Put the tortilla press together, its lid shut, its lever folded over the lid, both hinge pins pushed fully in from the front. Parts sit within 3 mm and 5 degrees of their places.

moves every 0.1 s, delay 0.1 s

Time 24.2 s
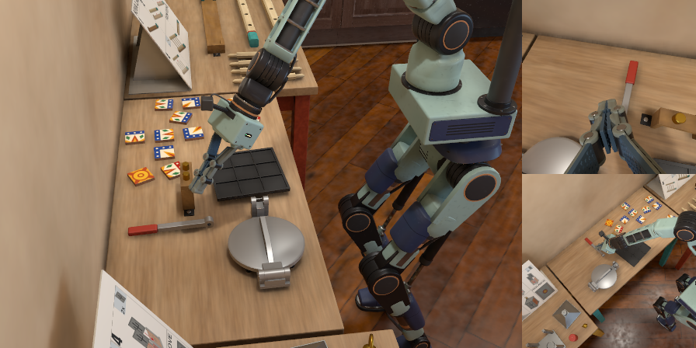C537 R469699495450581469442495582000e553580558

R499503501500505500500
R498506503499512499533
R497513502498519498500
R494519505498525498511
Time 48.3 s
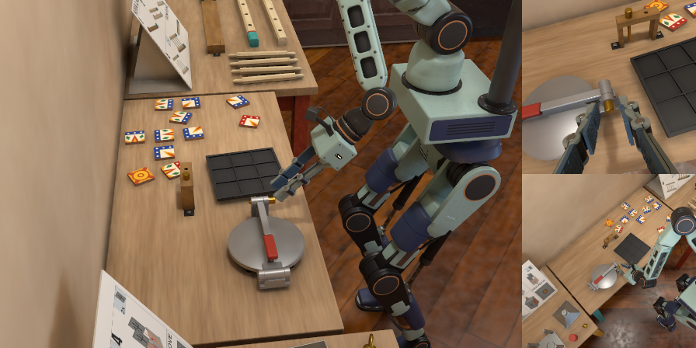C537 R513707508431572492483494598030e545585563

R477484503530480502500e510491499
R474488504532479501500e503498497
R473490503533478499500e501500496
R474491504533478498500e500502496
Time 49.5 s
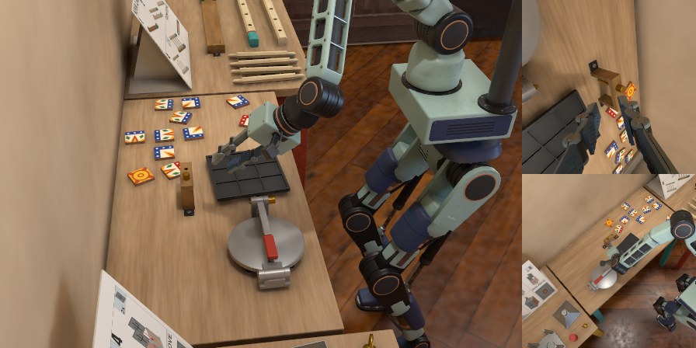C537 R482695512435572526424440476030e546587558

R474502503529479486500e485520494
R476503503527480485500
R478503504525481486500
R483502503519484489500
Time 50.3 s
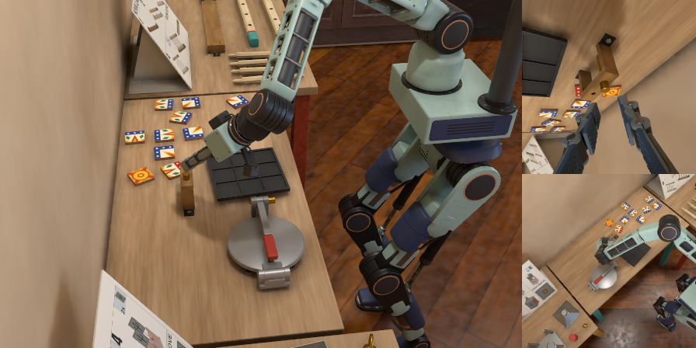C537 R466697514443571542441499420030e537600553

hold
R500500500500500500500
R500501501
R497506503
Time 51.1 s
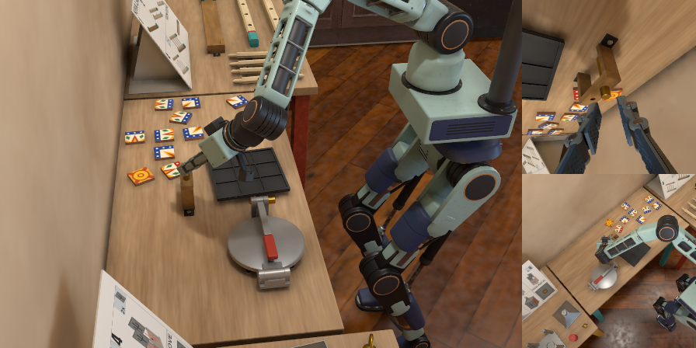C537 R463702516443571542441500420027e535603553

R495514504
R498508502
hold
R500500500500500500497
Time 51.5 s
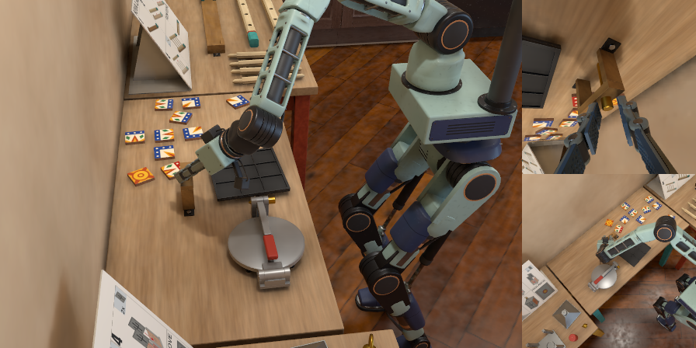C537 R461707518443571542441500420027e534606552

R500500500500500500473
hold
R500500500
hold
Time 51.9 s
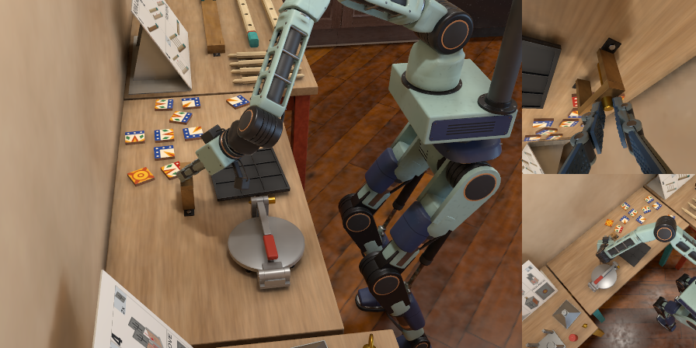C537 R461707518443571542441500420015e533606552

hold
hold
R500489500
R500476500
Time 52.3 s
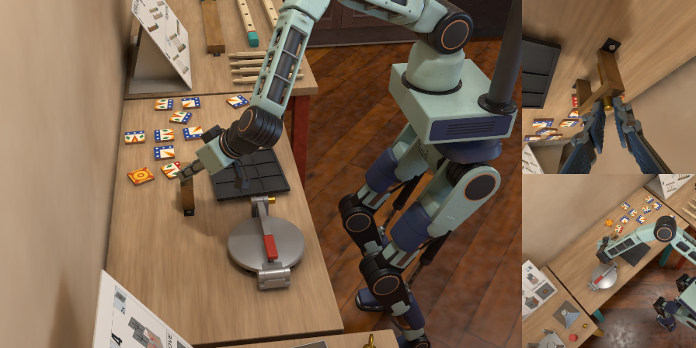C537 R461707518443571542441500420014e533606552

R500462500
R502457499499501501500
R509463494495504504500
R518475487489508508500
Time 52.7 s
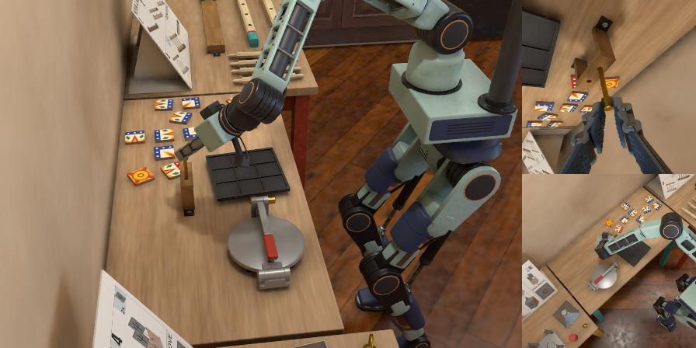C537 R462690517442571541439496421015e539596556

R529492479482514512500
R537505473476519515500
R541512469473520515500e510495489
R541513469472520514500
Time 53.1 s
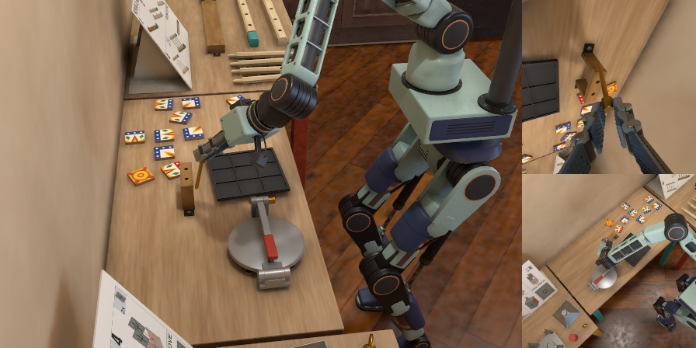C537 R477690506437570533427459446015e544591553

R540513471471520512500
R541512470470520511500
R541512470470520511500
R542512470469521510500
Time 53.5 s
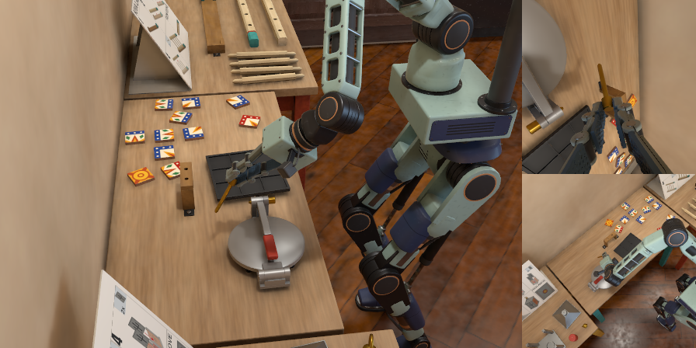C537 R493694495433571523426434486014e548590548

R542513470469520508500
R541512471469520506500
R541512470468520505500
R541512470468520504500
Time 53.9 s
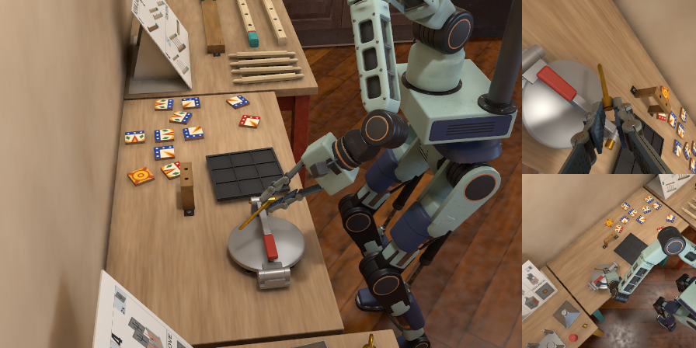C537 R511699483430571512438432539014e553591540

R542513470468520503500
R541513471468520501500e508511480
R540514471469520500500e507513480
R538517473469519499500e508516479
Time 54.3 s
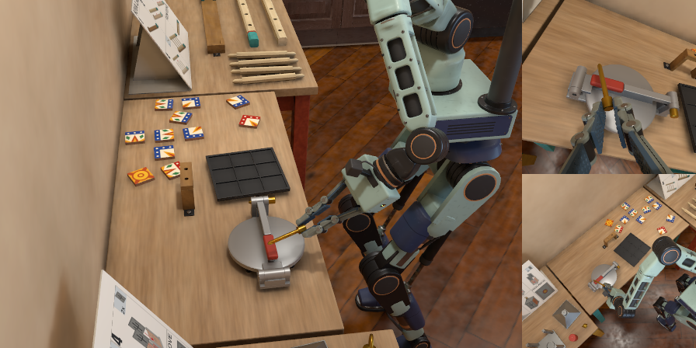C537 R529705470429571500459459581014e557594532

R534525476471518498500
R525531482476515497500
R513529490484509498500
R505524497491505499500
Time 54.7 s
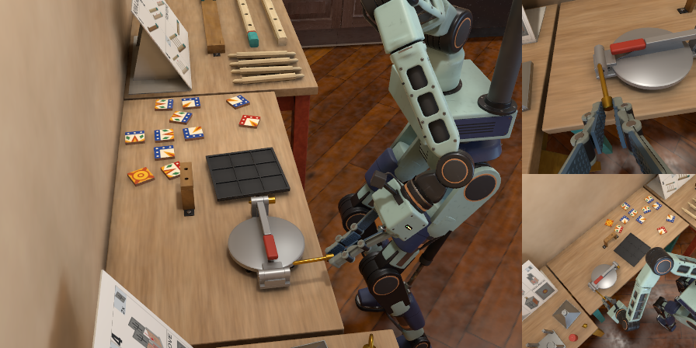C537 R542716461430571491482494598015e560603522

R501513500496502499500
R500505500
hold
hold
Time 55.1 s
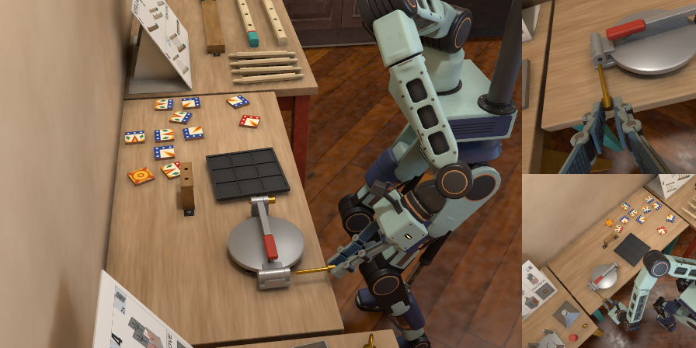C537 R542721461430571489485500599015e559607520

hold
R499499500500501501500
R497500500
R496501501500501501500
R494500500
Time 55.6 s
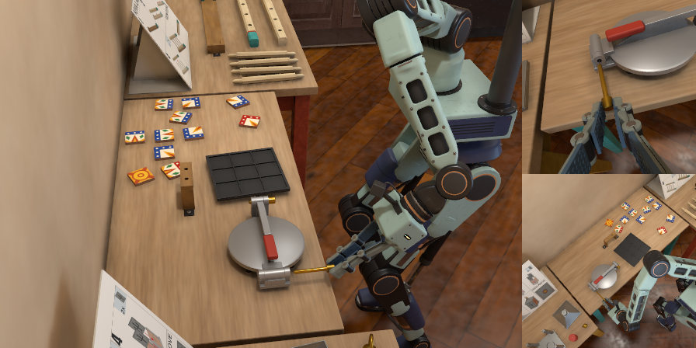C537 R541721461429570490486500599015e559608519

R494499499
R494500499
R495500500
R495500500
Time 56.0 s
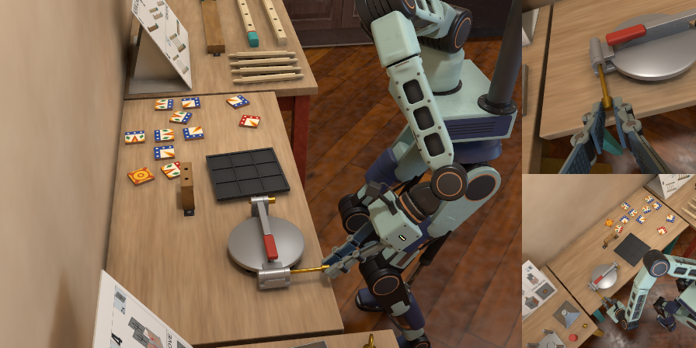C537 R539721461429570490486500599015e559608520

R495500500
R494500499
R494499499
R495499499
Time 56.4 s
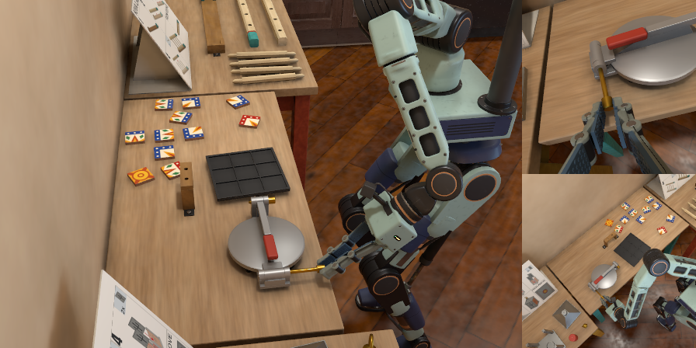C537 R537721460429570490486500599015e558608520

R495500499
R495500500
R495500500
R494499500500501500500
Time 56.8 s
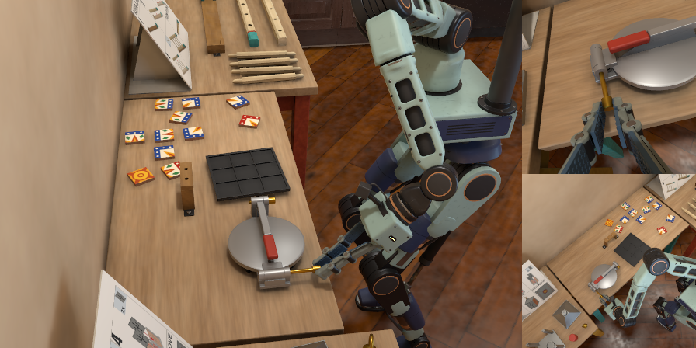C537 R535721460429570490486500599015e557608521

R494499499
R494500500
R495500500
R494500500
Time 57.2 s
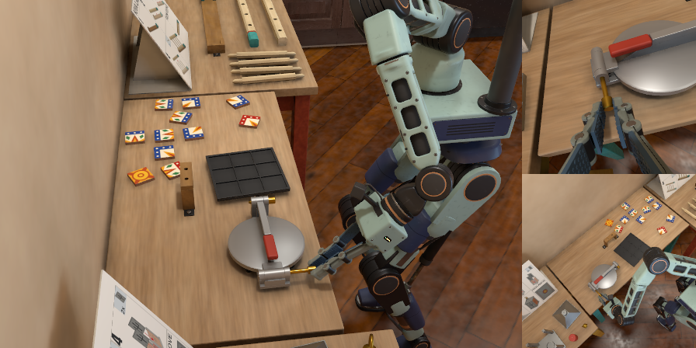C537 R532721460429570490486500599015e556608521

R494500500
R494500500
R495500500
R495500500
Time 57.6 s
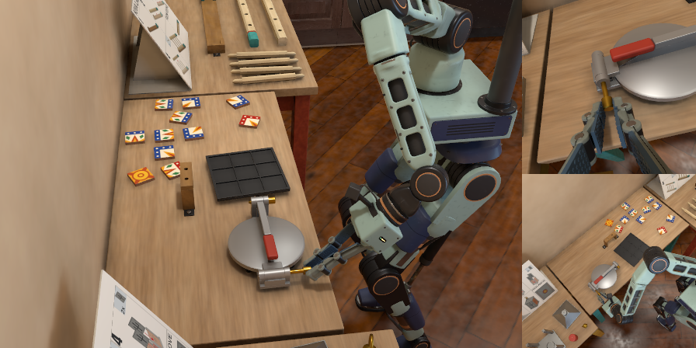C537 R530721459429570490486500599015e556608522

R494500500
R494500500
R494500500
R494500500
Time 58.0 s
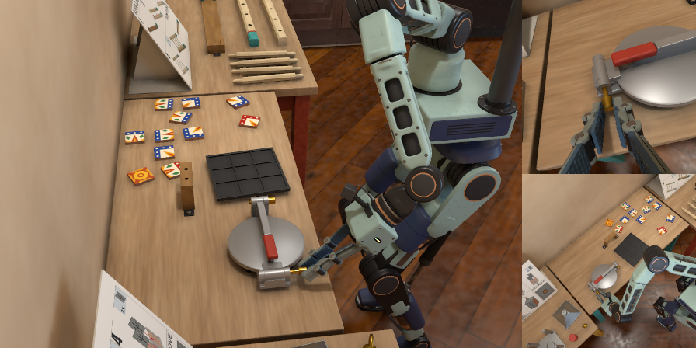C537 R527721459429570490486500599015e555608522

R494499501
R494499501
R494500501
R493500500500501501500
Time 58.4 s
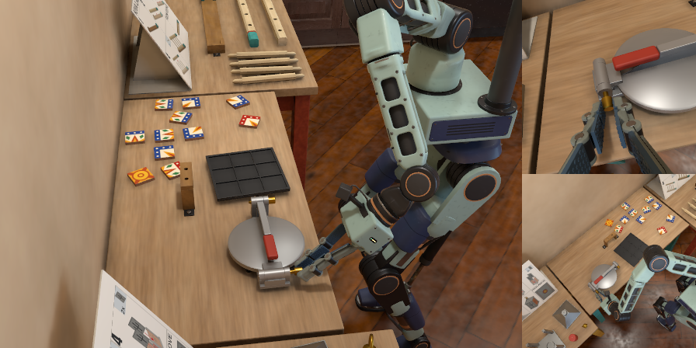C537 R525721458430570490486500599015e554608523

R494500500
R494499501
R495499501
hold
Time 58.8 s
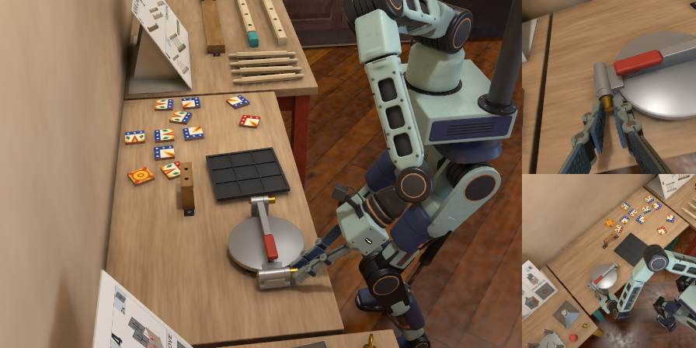C537 R523721458429570490486500599015e554609523

hold
R500500500500500500500
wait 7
R500500500500500500515
hold
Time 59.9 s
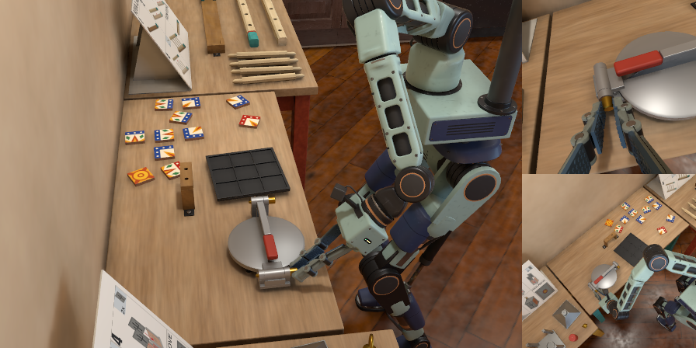C537 R523721458430570490486500599015e553609523

hold
hold
R501498500
R503489501
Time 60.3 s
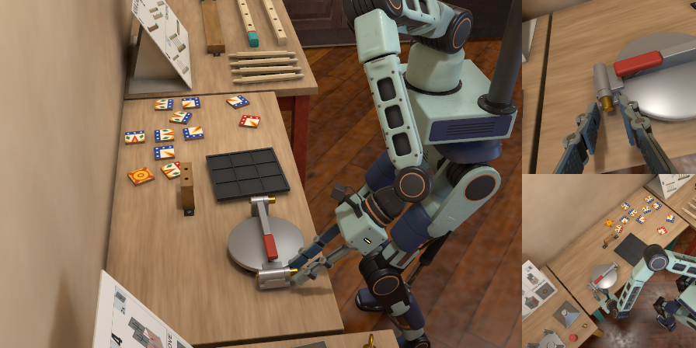C537 R523721458430570490486500599030e553609523

R506478502500500501503
R509468502
R512463502500501500510
R512460502
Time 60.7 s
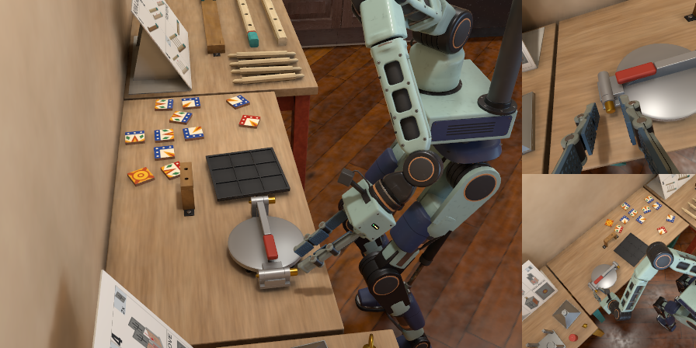C537 R526711459429570490486500599034e555602526

R511462502501500500506
R508470501
R506478500
R503489500500501500500
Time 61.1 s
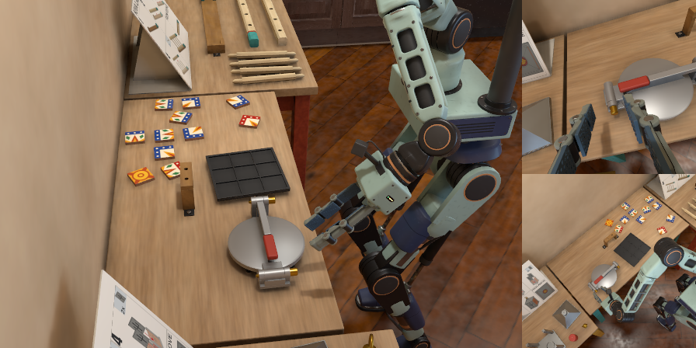C537 R530696459429570490486500599044e560592531

R501497500
hold
hold
hold
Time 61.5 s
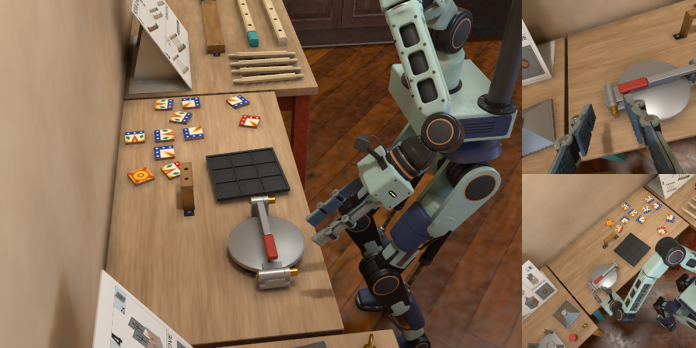C537 R531694459429570491487500599044e561590532

hold
hold
hold
hold
